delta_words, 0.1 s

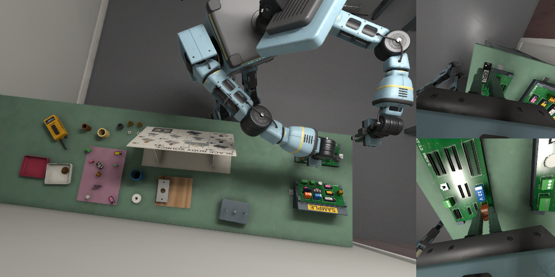R 466 1245 199, 0 100 0, -12 0 -99, 13. L 686 1177 276, 0 100 0, -8 0 -100, 14. Base. Camera 1302, 0 97 23, 100 0 0

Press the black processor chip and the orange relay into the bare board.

R down 4 away 1 tipaway 0 close 13 L right 0 close 14 B500500500
